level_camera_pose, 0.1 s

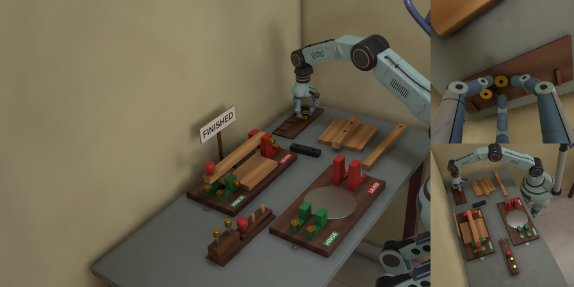R 269 1104 1985, 0 100 0, -100 0 1, 36, tips 0 -26 147, 23 13 146, -22 13 147. Base. Camera 1150, -5 52 85, 100 9 0
R567776746500600500400500501036t500500500i500500500m500500500 B500500500

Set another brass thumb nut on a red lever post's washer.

R568780746500600500400500501036i500501500
